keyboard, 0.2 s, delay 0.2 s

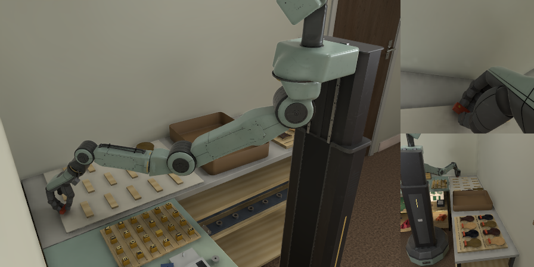R -538 841 1057, 0 100 0, -100 0 9, 8, tips 20 43 148, 30 71 149, 8 70 149, -13 50 69. Base. Camera 879, -1 45 89, 100 2 0

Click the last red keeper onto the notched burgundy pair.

> d9 r39 x8 ring 0 1 0
